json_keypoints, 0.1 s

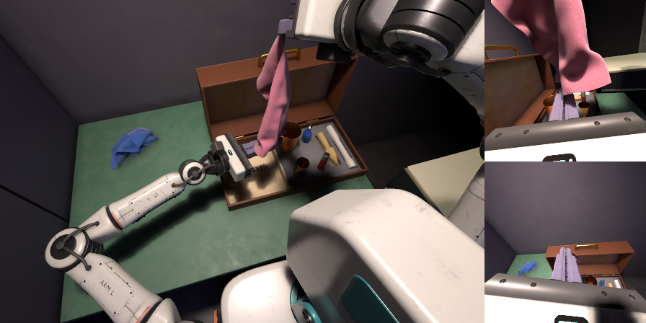R 481 -41 1341, 85 15 -50, 1 -96 -27, 2. L 476 -59 1015, 26 -96 -10, -97 -26 -1, 2. Base. Camera 81 128 1584, 52 -11 -85, -22 -98 -1
{"right": {"points": [378.3, -59.1, 1400.7, 480.6, -30.3, 1343.9, 480.9, -51.8, 1338.0]}, "left": {"points": [444.8, 56.2, 1027.3, 465.6, -61.9, 1015.4, 486.6, -56.2, 1015.6]}, "base": [0.0, 0.0, 0.000]}

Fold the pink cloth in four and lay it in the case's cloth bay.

{"right": {"points": [378.2, -59.1, 1400.7, 480.6, -29.7, 1344.2, 480.9, -52.6, 1337.8]}, "left": {"points": [444.9, 56.3, 1029.0, 466.4, -61.6, 1017.1, 485.9, -56.4, 1017.3]}}
